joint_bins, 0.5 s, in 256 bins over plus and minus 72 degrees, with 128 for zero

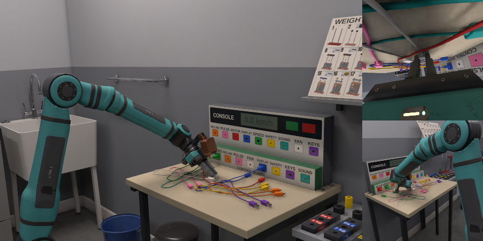R joints -10 10 111 -58 54 102, 782 -22 19, 40 -62 -68, 84 54 0, 15. Camera 67 -1405 531, 38 91 -18, 92 -39 -4

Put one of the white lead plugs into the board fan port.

128 126 125 131 131 123 0
